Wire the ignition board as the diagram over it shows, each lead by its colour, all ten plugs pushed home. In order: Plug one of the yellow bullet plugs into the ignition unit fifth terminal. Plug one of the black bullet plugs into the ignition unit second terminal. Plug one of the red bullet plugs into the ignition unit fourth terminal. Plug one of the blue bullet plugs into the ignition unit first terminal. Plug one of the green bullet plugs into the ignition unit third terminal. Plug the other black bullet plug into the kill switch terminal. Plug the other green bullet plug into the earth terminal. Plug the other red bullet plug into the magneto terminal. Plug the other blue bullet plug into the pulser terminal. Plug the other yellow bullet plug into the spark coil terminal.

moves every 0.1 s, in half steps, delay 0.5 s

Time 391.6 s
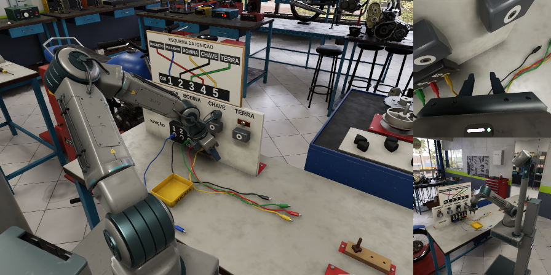C533 R507657460539589522548500412036e423557408

R582512436500532500500e557518534
R571510446500526500500e549516528
R550506461500518500500
R532504475500512500500
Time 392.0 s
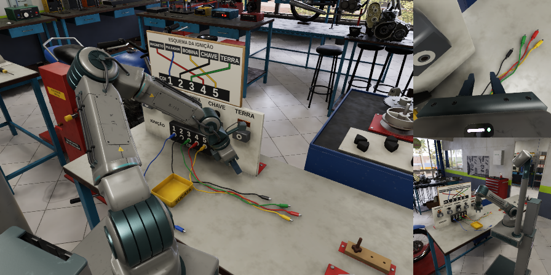C533 R524659447543590513528500404036e431558413

R513502488
hold
R500500500
hold
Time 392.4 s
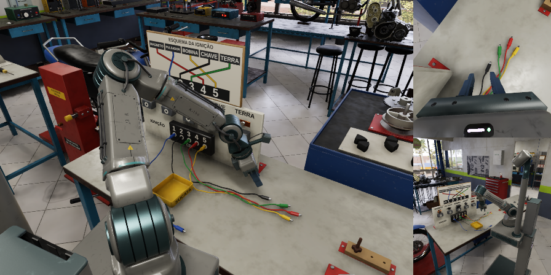C533 R540662435543590503507500400036e442561420

hold
R500512500
R500524500
R503540501498502501500
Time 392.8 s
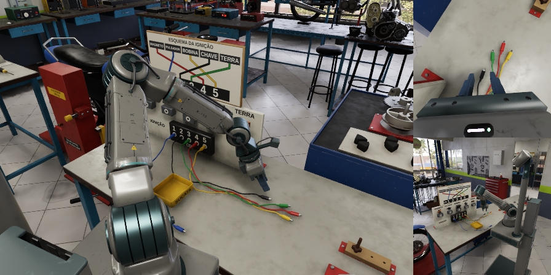C533 R545662431544590501502500400036e446562421

R503548501
R503550501
R500542500e519516513
R500530500e512512511
R500522500e509508508
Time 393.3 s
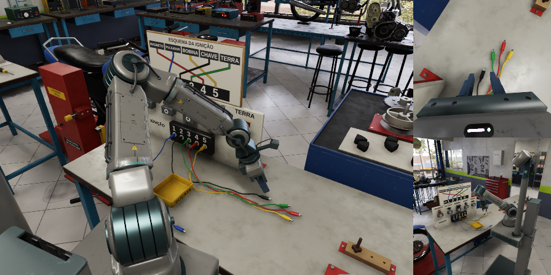C533 R544665431544590501502500400036e447563422

R500514500e508504504
R500510500e504502501
Re502500499
hold
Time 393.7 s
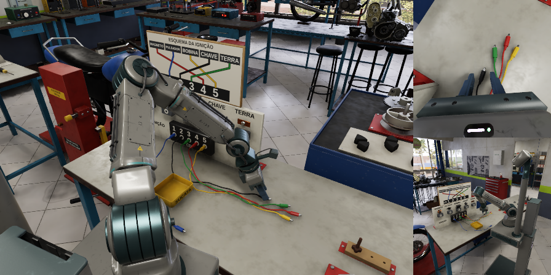C533 R545674431543590500501499400036e451567425

hold
R500502500500500500464
hold
hold
